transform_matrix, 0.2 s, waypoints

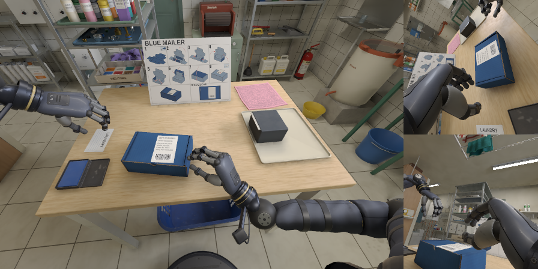R 383 -3 137, 52 83 -23, 42 -1 91, 18, tips 15 30 124, 24 63 125, 7 63 125, -10 40 66, -22 39 60. L 493 285 186, 24 0 -97, -22 97 -6, 41, tips 15 -19 124, 21 -75 125, 4 -75 125, -12 -75 121, -28 -77 109. Base. Camera 128 -5 533, 67 -5 -74, -8 -100 0
right matrix: -0.748 0.416 0.517 0.383 0.564 -0.012 0.826 -0.003 0.350 0.909 -0.226 0.137; gripper: 0.018; thumb: 0.015 0.030 0.124; index: 0.024 0.063 0.125; middle: 0.007 0.063 0.125; ring: -0.010 0.040 0.066; little: -0.022 0.039 0.060
left matrix: -0.945 -0.222 0.239 0.493 -0.229 0.974 -0.001 0.285 -0.233 -0.056 -0.971 0.186; gripper: 0.041; thumb: 0.015 -0.019 0.124; index: 0.021 -0.075 0.125; middle: 0.004 -0.075 0.125; ring: -0.012 -0.075 0.121; little: -0.028 -0.077 0.109
base: 0.000 0.000 0.000

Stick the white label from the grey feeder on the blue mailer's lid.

right matrix: -0.747 0.416 0.518 0.383 0.564 -0.013 0.825 -0.003 0.350 0.909 -0.225 0.137; gripper: 0.019; thumb: 0.016 0.030 0.124; ring: -0.010 0.041 0.065; little: -0.021 0.039 0.060
left matrix: -0.929 -0.252 0.272 0.501 -0.265 0.964 -0.012 0.309 -0.259 -0.083 -0.962 0.192
